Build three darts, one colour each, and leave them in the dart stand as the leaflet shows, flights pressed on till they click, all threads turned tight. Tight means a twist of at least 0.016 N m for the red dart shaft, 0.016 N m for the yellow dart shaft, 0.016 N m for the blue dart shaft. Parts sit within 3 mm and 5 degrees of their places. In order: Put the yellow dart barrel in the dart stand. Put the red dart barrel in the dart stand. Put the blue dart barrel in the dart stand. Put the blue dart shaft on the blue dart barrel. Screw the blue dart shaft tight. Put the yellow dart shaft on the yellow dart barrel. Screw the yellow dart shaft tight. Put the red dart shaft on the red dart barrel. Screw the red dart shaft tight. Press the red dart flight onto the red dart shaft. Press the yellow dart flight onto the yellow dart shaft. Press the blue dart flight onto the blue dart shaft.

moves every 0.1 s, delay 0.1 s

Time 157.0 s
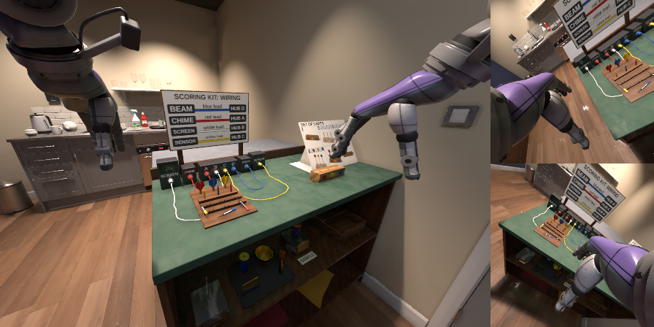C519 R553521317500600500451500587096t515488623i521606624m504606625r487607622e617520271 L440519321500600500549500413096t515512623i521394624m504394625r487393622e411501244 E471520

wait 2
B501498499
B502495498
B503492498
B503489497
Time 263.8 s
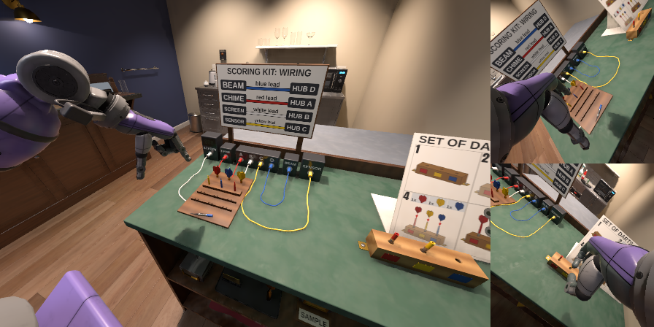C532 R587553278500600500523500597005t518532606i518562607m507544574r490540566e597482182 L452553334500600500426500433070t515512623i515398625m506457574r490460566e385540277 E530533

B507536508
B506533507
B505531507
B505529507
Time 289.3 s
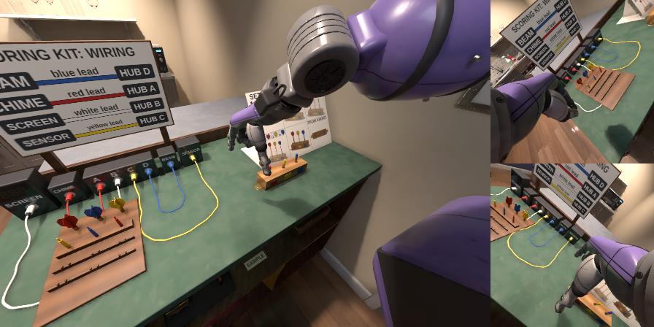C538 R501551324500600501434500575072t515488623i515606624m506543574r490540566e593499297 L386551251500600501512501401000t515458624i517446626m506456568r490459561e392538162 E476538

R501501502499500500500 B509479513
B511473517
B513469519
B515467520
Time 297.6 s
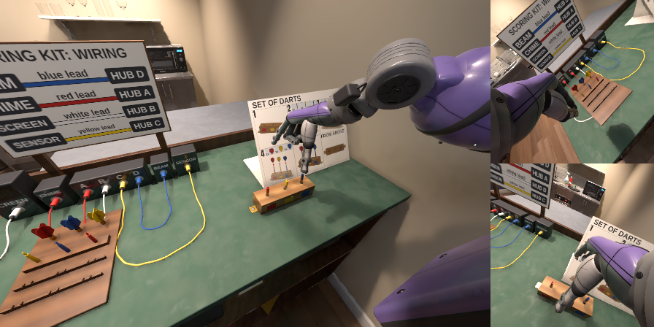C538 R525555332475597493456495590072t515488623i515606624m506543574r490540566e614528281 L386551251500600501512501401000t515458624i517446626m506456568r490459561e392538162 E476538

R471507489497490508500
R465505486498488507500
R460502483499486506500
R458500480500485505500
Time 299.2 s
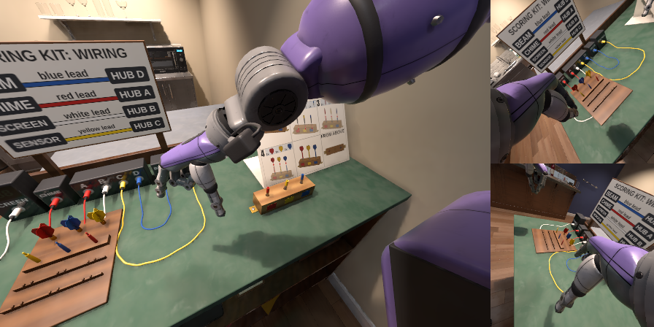C538 R474556297490599489404494527072t515488623i515606623m506543574r490540566e570479297 L386551251500600500512500401000t515458624i517446626m506456568r490459561e392538162 E476538

R494503490506494496500
R496502492505495496500
R497501495504496497500
R498501497503498498500e497504505
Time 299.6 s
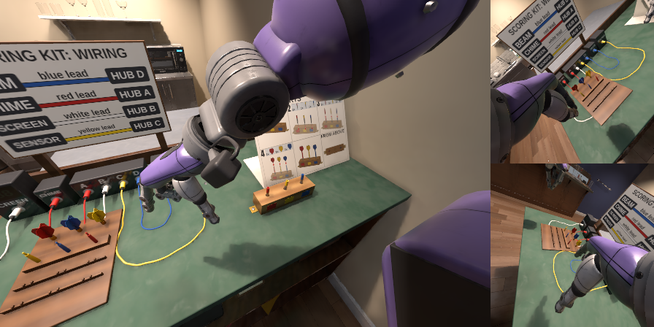C538 R472557292498600498401499517072t515488623i515606624m506543574r490540566e563475296 L386551251500600500512500401000t515458624i517446626m506456568r490459561e392538162 E476538

hold
hold
hold
hold
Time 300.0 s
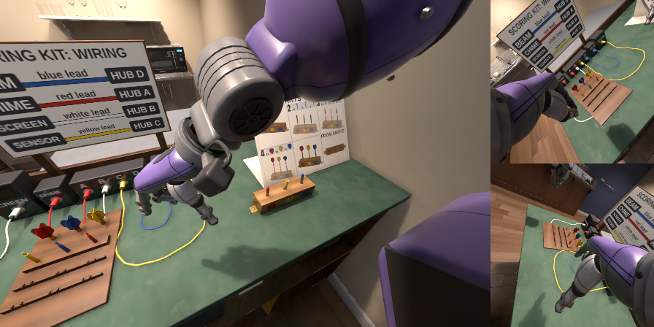C538 R471557292500600500401500515072t515488623i515606624m506543574r490540566e562476297 L386551251500600500512500401000t515458624i517446626m506456568r490459561e392538162 E476538

hold
Re503507506
hold
hold
R500500500
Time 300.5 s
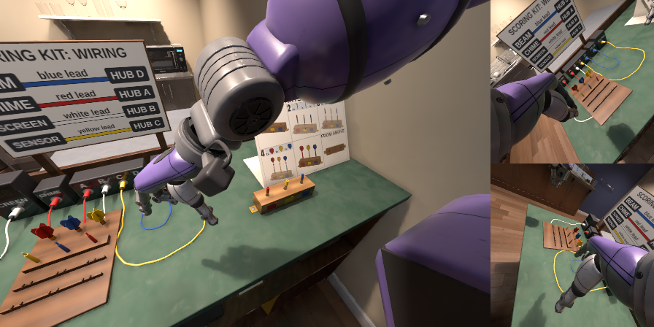C538 R471557292500600500401500515072t515488623i515606624m506543574r490540566e563478298 L386551251500600500512500401000t515458624i517446626m506456568r490459561e392538162 E476538

hold
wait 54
R519500509500501500500t500507501i500491502e527517506
R539500518500503500500t500513501i500485502e552530505
R549500522499504500500t500515501i500483501
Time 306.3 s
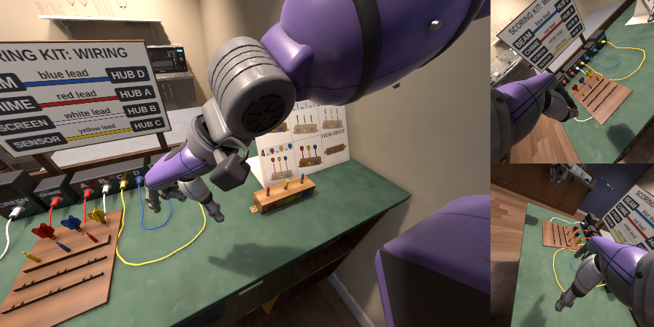C538 R477557294500600500401500516065t515492624i515600625m506543574r490540566e567480300 L386552251500600501512501401000t515458624i517446626m506456568r490459561e393538162 E476538

R548500522500504500500t500513500i500488500
R546500521500504499500t500513500i500488500e552531483
R546500521500504499500t500514500i500487500e549535480
R547500522500503499500t500513500i500488500e545543480
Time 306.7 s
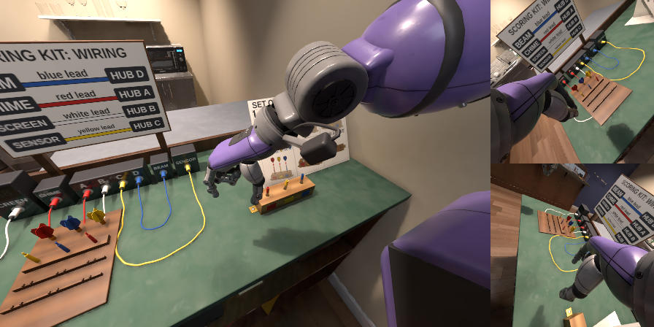C538 R497557303499600500403499522038t515510624i515582625m506543574r490540566e592495296 L386551251500600501512500401000t515458624i517446626m506456568r490459561e392538162 E476538

R548500523500504499500t500510500i500488500
R548501522500504499500t500509500i500489500
R546500521500504499500t500509500i500495500
R547500522500504499500t500502500
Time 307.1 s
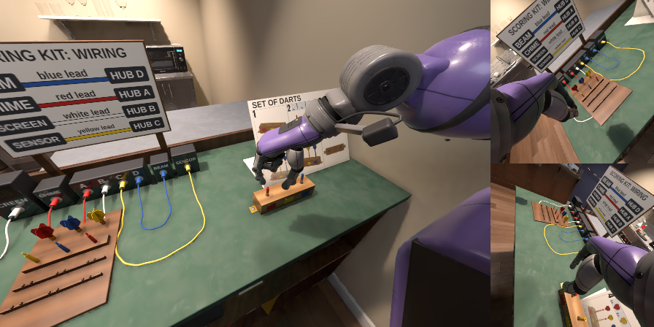C538 R517558313499600500404499528017t515523624i516567626m506543574r490540566e609515286 L386551251500600501512501401000t515458624i517446626m506456568r490459561e392538162 E476538

R547500522500504499500t500503499i500494499m500500499r500500499
R547500522500503499500t500501500i500497500m501500500r500500501
R544500521500503499500r500500501
R528500514t500506499i500496499m500500499r500500499
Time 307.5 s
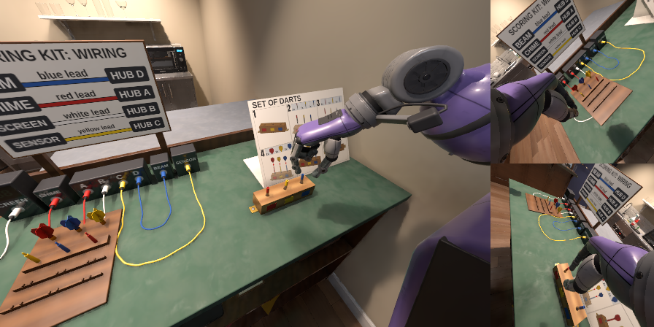C538 R537558322499600500406499533012t515527624i516564625m506543574r490540566e616538278 L386551251500600501512501401000t515458624i517446626m506456568r490459561e392538162 E476538

R510500505500501498500t499500500i499500500m499500500r500500499
Rt500504499i500496499
Rt500500501i500502501m500500501r500500501
hold
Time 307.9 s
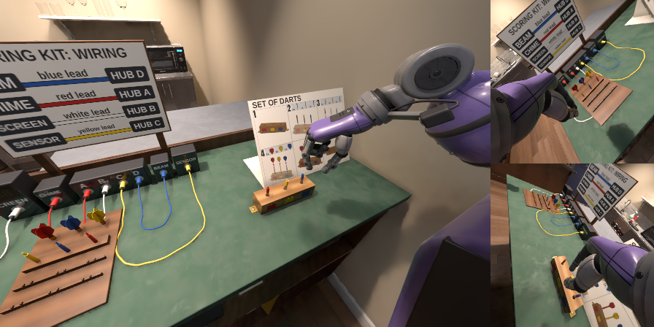C538 R541558324500600500406500534007t515530624i516561625m506543574r490540565e616543277 L386551251500600500512500401000t515458624i517446626m506456568r490459561e392538162 E476538

hold
Re496510504
Re493518507
Re491521509
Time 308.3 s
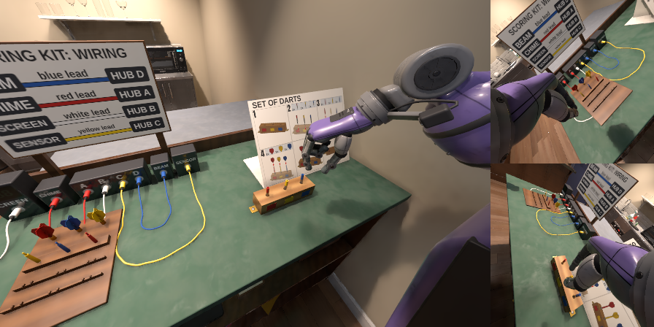C538 R541558324500600500406500534009t515530625i516564626m506543574r490540566e615544277 L386551251500600500512500401000t515458624i517446626m506456568r490459561e392538162 E476538

R500500500e489522510
Re486525511
Re482527513
Re479528514
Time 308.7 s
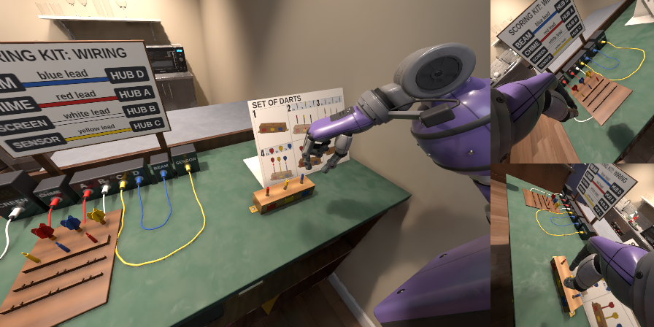C538 R541558324500600500406500534009t515530625i516564626m506543574r490540566e610554282 L386551251500600500512500401000t515458624i517446626m506456568r490459561e392538162 E476538

Re475528516
Re471528517
Re468526517
Re471521515
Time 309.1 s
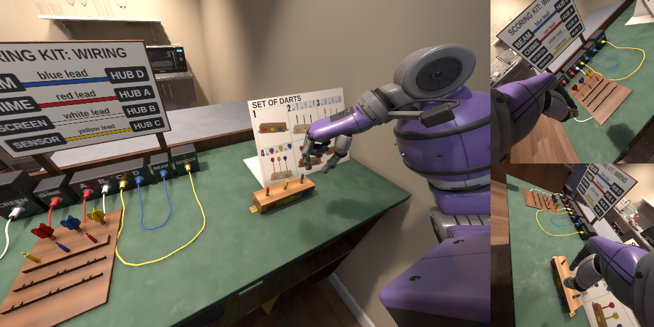C538 R541558324500600500406500534009t515530625i516564626m506543574r490540566e600566288 L386551251500600500512500401000t515458624i517446626m506456568r490459561e392538162 E476538

hold
hold
hold
hold
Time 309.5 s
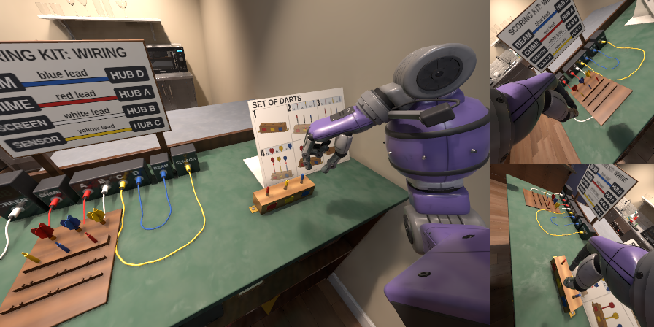C538 R541558324500600500406500534009t515530625i516564626m506543574r490540566e593571292 L386551251500600500512500401000t515458624i517446626m506456568r490459561e392538162 E476538

hold
R482503497500499500500e507493499
R464506494e514482500
R455508491500498501500e515476502
R456508491500498502500e502485509
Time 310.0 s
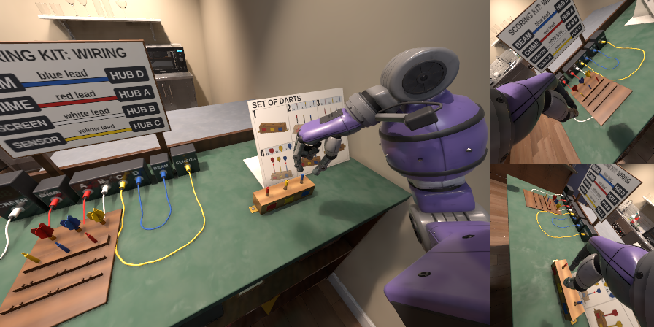C538 R534559323501600500406501533009t515530625i516564626m506543574r490540566e595567292 L386551251500600500512500401000t515458624i517446626m506456568r490459561e392538162 E476538

R456509491501498502500e486497515
R456508492501498502500e474506519
R455507492500498502500e468509520
R456508492500498502500e465509519
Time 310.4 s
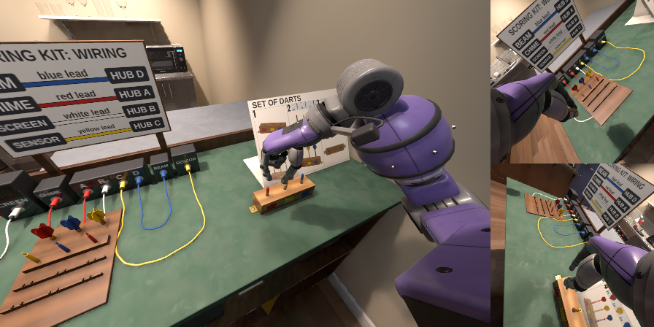C538 R516563319500600500405499531009t515530625i516564626m506543574r490540566e591564298 L386551251500600500512500401000t515458624i517446626m506456568r490459561e392538162 E476538

R456508491501497501500e463510518
R456508491
R456507492500498501500
R456508492500498502500
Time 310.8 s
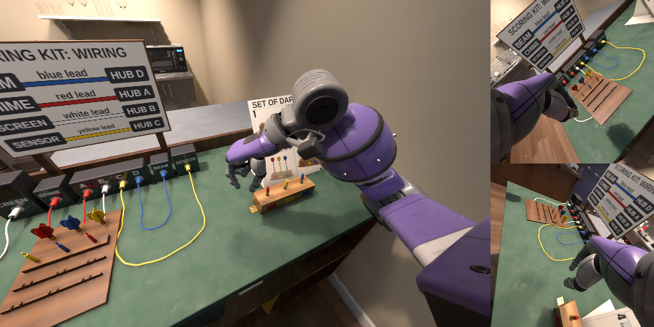C538 R497566316499600500404499527009t515530625i516564626m506543574r490540566e575568306 L386551251500600500512500401000t515458624i517446626m506456568r490459561e392538162 E476538

R457508492500498502500
R456508491500498501500
R457507492501498501500
R456508492501498502500
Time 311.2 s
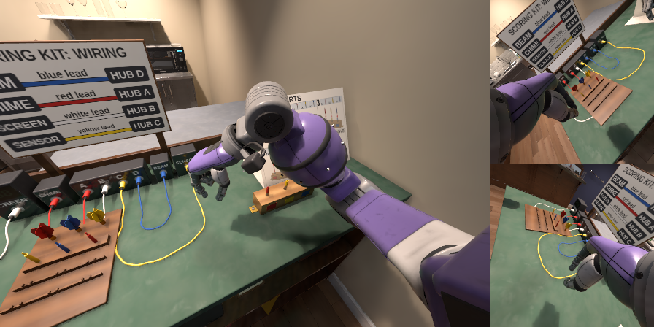C538 R478569312498600500403498525009t515530625i516564626m506543574r490540566e559570310 L386551251500600500512500401000t515458624i517446626m506456568r490459561e392538162 E476538

R457508492500498502500
R456508491500498501500
R456508491501498501500
R456508492501498501500
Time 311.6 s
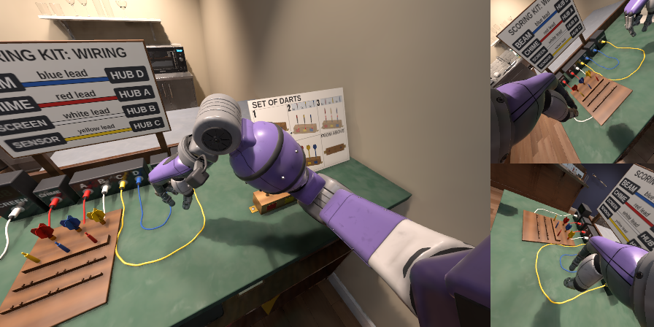C538 R460572309496600500402497522009t515530625i516564626m506543574r490540566e543571310 L386551251500600500512500401000t515458624i517446626m506456568r490459561e392538162 E476538

R457508492500498501500
R456508492500498502500e470494496
R457508492501498502500e474489499
R457508492501498502500
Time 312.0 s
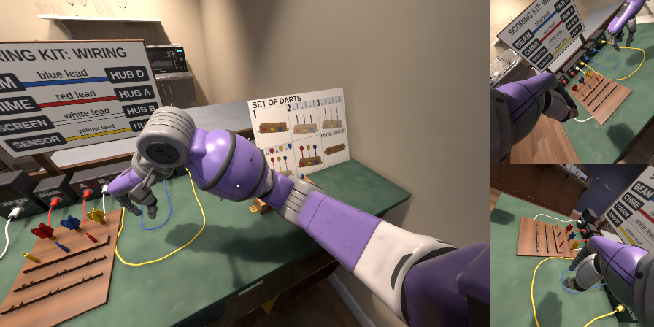C538 R441576306496600500402496519009t515530625i516564626m506543574r490540566e529570309 L386551251500600500512500401000t515458624i517446626m506456568r490459561e392538162 E476538

R456508492500498501500
R457507492500498501500
R456508492500498502500
R457508492500498502500e473483494
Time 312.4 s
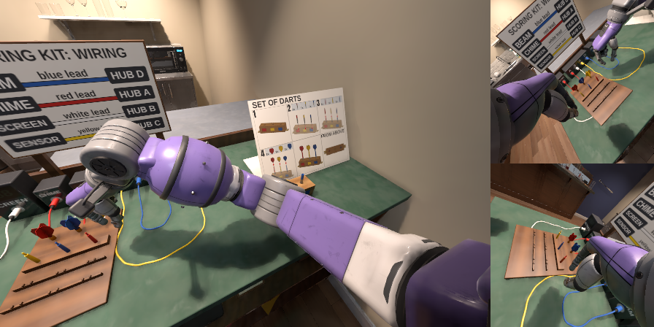C538 R422579302495600501401495515009t515530625i516564626m506543574r490540566e515566306 L386551251500600500512500401000t515458624i517446626m506456568r490459561e392538162 E476538

R458508492501498502500e475472499
R458508493501498502500e475467498
R457508493500498502500e471467493
R459507494e470470488
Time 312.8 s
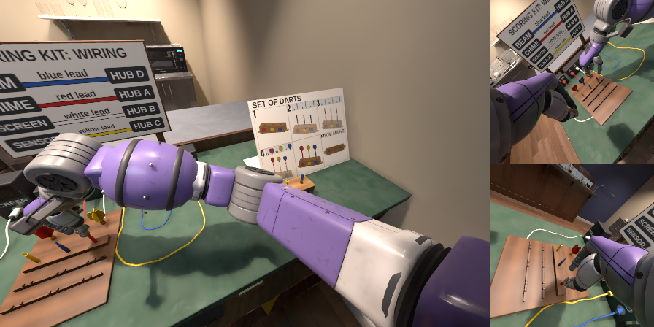C538 R404583298494600501401494512009t515530625i516564626m506543574r490540566e503556304 L386551251500600500512500401000t515458624i517446626m506456568r490459561e392538162 E476538

R475504497e481482490
R491500499
hold
hold
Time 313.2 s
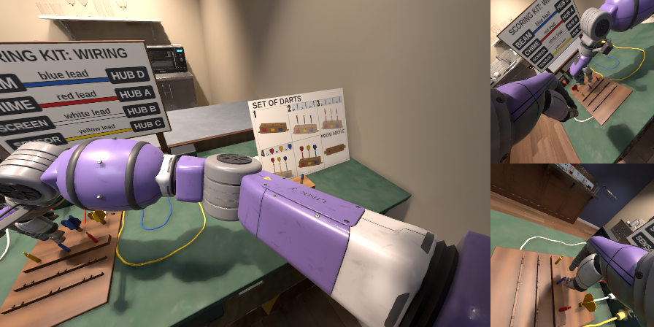C538 R393585297493600501401493511009t515530625i516564626m506543574r490540566e494548300 L386552251500600500512500401000t515458624i517446626m506456568r490459561e392538162 E476538

R500510500500499500500e502501502
R500519499e503501502
R501522500e503501502
R501518500e502498502
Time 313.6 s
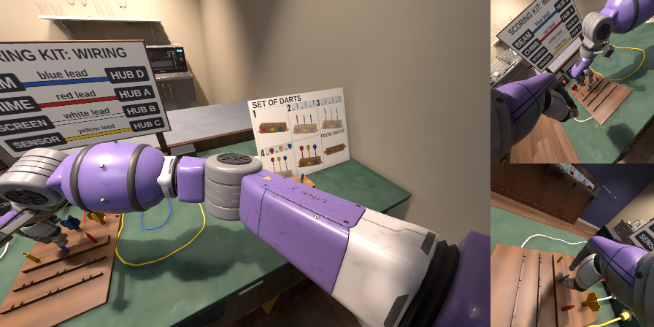C538 R393589296493600501401493510009t515530625i516564626m506543574r490540566e495548300 L386551251500600500512500401000t515458624i517446626m506456568r490459561e392538162 E476538

R501511501e502499502
R500503501e501499501
hold
hold
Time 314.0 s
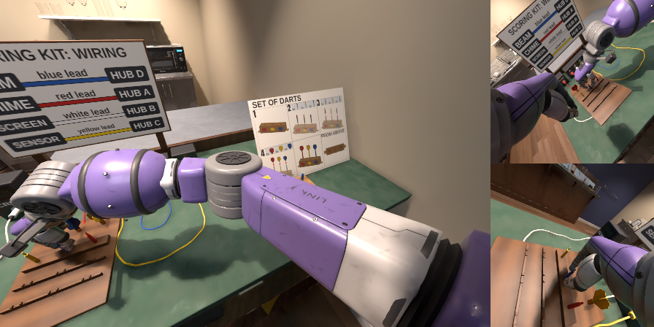C538 R393594296493600501401493510009t515530625i516564626m506543574r490540566e495548301 L386551251500600500512500401000t515458624i517446626m506456568r490459561e392538162 E476538

R500500499t500504500i500496500
R500499498t500506500i500493500e500495501
Rt500506500e500495501
Rt500506500i501493500
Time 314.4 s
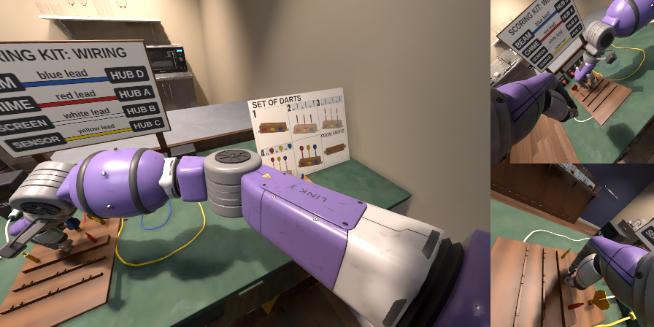C538 R393593296492600501401492510002t515534625i516559626m506543574r490540566e495547301 L386551251500600500512500401000t515458624i517446626m506456568r490459561e392538162 E476538

Rt500506500i501493500
Rt500506499i501494499
Rt500504498i501494498
Rt501509496i501492497m500500498r500500498
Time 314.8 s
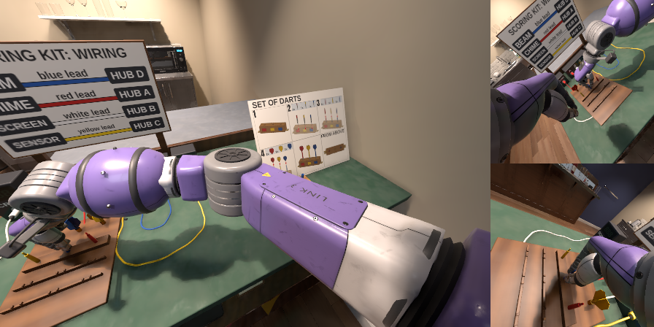C538 R393593296493600501401492510000t515537625i516554626m506543574r490540566e495546301 L386551251500600500512500401000t515458624i517446626m506456568r490459561e392538162 E476538

Rt501512496i501492497m500500497r500500497
Ri501494497m500500497r500500497
Rt501512497i501495498m500500497r500500497
Ri501495498m500500497r500500497
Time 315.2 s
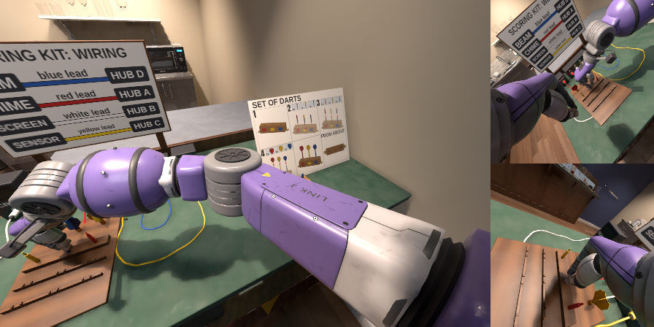C538 R393593296493600501401492510000t515535625i517551625m506543571r490540563e495546301 L386551251500600500512500401000t515458624i517446626m506456568r490459561e392538162 E476538

hold
R500500500t502512496m500500497r500500497
R500495500
R500489500m500500497r500501497
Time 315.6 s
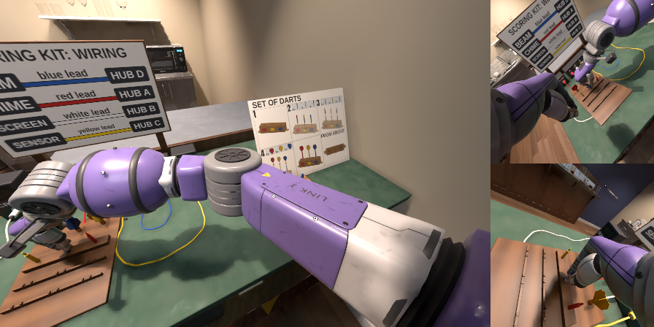C538 R393593296493600501401493510000t515535625i517551625m506543568r490540560e495546301 L386551251500600500512500401000t515458624i517446626m506456568r490459561e392538162 E476538

R501480501500500501500e502482506
R505473502m500500497r500501498e506475510 L503500502
R519471506500499501500e519479518 L515502511500501497500
R533474511500498500500 L529505520500502494500
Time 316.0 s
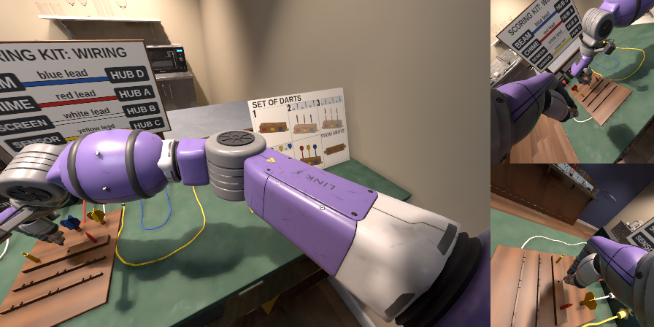C538 R395584297492600501401491510000t515535625i517551625m506544564r490542557e496540304 L387551252500600501512501401000t515458624i517446626m506456568r490459561e392538162 E476538

R541480514500498501500m500501499r500501499 L536506526500502493500
R545486515499498501500 L538507527500502493500
R544492514499498500500 L536507526500502493500
R543496514500498500500 L535506526500502493500
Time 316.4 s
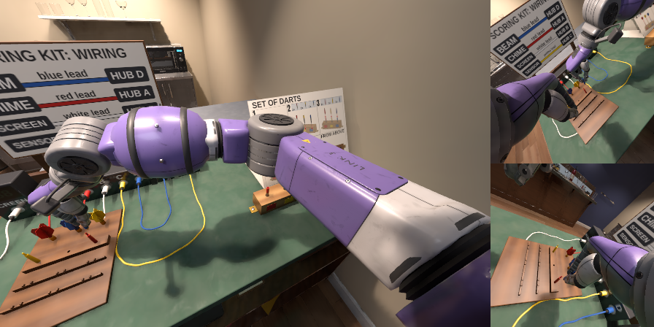C538 R412576302490599501401490507000t515535625i517551625m506544563r490543556e512537314 L402554263510599500509499400000t515458624i517446626m506456568r490459561e388534168 E476538

R543498514500498500500 L536506526500502492500
R544499515500498500500 L536506526500502492500
R544499515 L537507526500502493500
R544499514499498501500 L537507526500502493500
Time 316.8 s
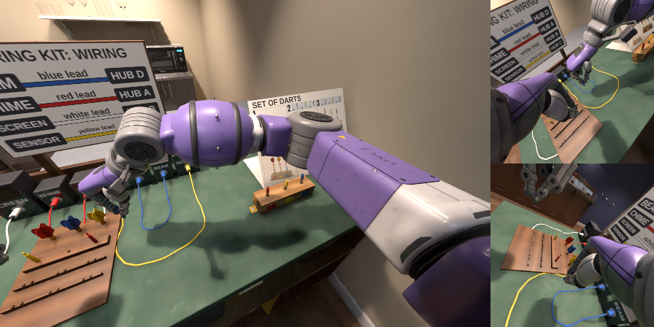C538 R430575308489599502401489505000t515535625i517551625m506544563r490543556e530538320 L418557274521598499505497400000t515458624i517446626m506456568r490459561e383528180 E476538

R543499514 L536506525500502493500e494487533
R542499514500498500500 L535506525500502493500e495486533
R543498514500498500500 L535506526501502493500
R544498514t503513496i501496498m500501500 L537507527501502492500
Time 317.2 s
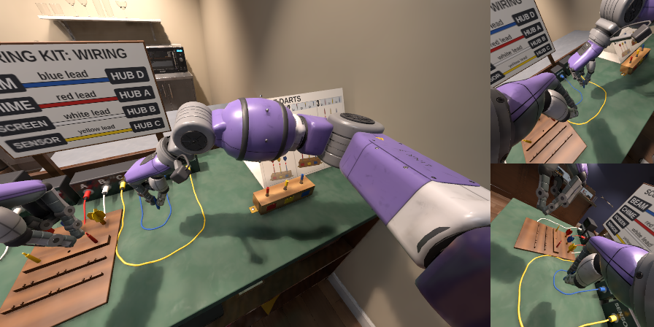C538 R448575314487599501401487502000t515535625i517551625m506544563r490543556e550539321 L434560285531595497502497400000t515458624i517446626m506456568r490459561e381522195 E476538

R543498514500499501500 L537506526500502492500
R543498514500498501500e542496490 L537506526500502493500
R543498514 L536507526500502493500e505494540
R543498514500498500500 L536507525500502493500e508496541
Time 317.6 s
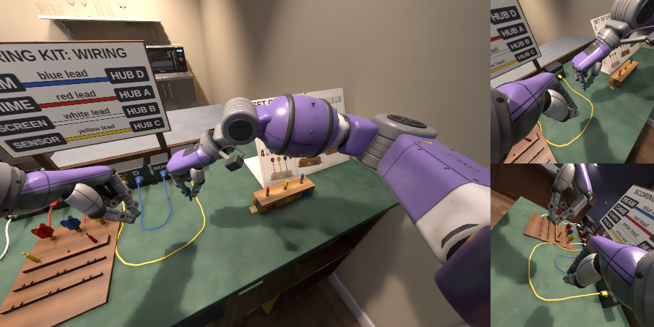C538 R467573320486599501401486500000t516535625i517551626m506545563r490543556e569539318 L450562296541591496498496400000t515458624i517446626m506456568r490459561e381519213 E476538

R543499515 L536506526501502492500e510499540
R543498515500498501500 L536506526501501492500e512500539
R544499514 L536508526500501493500
R543497514500498501500 L536507526500502493500
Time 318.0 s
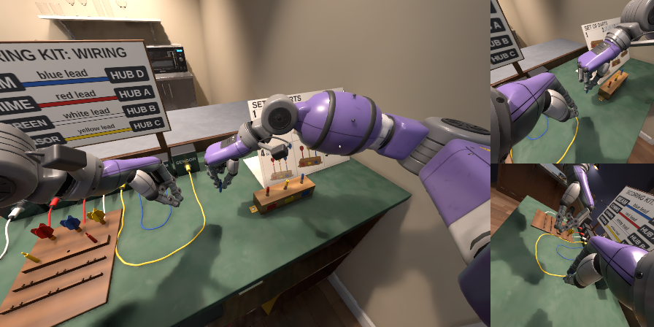C538 R486572326485599501401485498000t516535625i517551626m506545563r490543556e586538310 L466565307550586494495496400000t515458624i517446626m506456568r490459561e385518230 E476538

R542498514 L536507526500502493500
R543499515500499500500 L537507526501502492500
R542498515500499500500 L536506526501502493500e520510533
R542498514500498500500 L535507526500501493500e524509533
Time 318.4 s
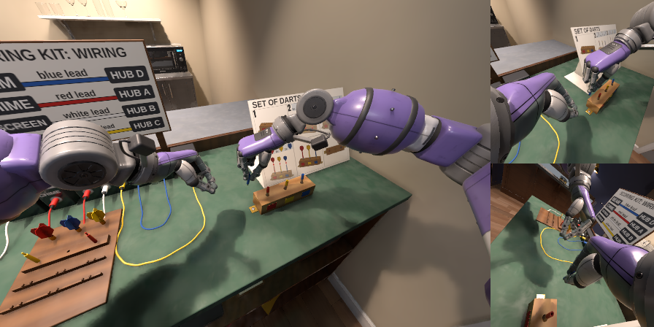C538 R504572332484599502401484496000t516535625i517552626m506545563r490543556e598537301 L482567317559580492491497400000t515458624i517446626m506456568r490459561e393522247 E476538

R543498514500498501500 L536507526500501493500e526511532
R544499514 L537507526500502492500e527514530
R543499514500499500500 L536508526500502492500e526516527
R543498514500498500500 L536507527501501493500e529516526
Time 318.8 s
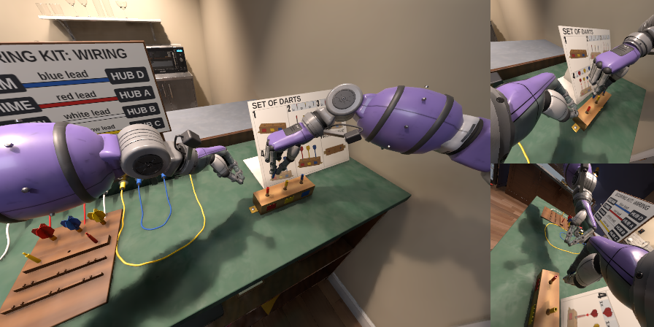C538 R522571338482598501402482494000t516535625i517552626m506545563r490543556e606535293 L498571329567574489488497401000t515458624i517446626m506456568r490459561e403527260 E476538

R542498514500498501500 L535506526501501493500e531517524
R543498515500498501500 L536506527501502493500e533519522
R541500513 L536508527500502493500e535522520
R536502512500499500500 L536508527500501492500e537524518
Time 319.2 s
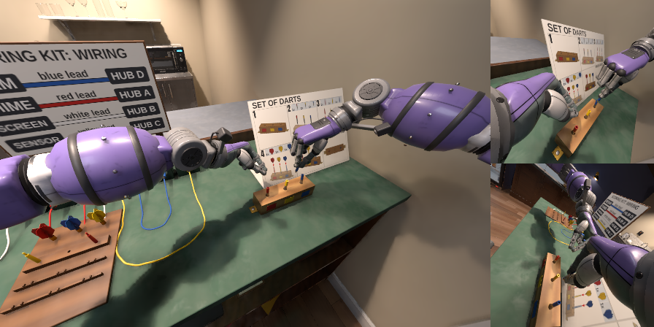C538 R540570344481598501402481491000t516535625i517552626m506545563r490543556e611533287 L514573340574567487484498401000t515458624i517446626m506456568r490459561e417534271 E476538

R524509508 L536507527500501492500e540525516
R510516503 L533507525500501494500
R502512501 L520504516501501496500
L507502506501500498500
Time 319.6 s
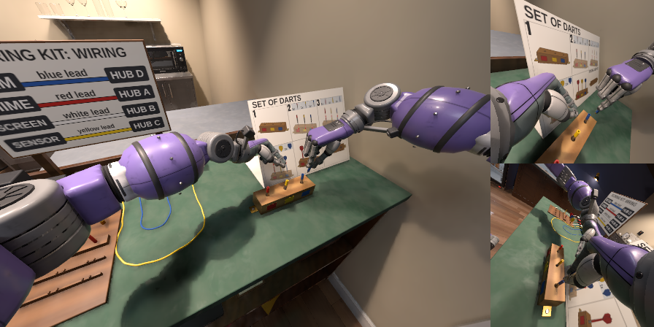C538 R549574346481598501402481490000t516535625i517552626m506545563r490543556e612533286 L529575350579559485482499402000t515458624i517446626m506456568r490459561e433544277 E476538

L499500501
hold
hold
hold
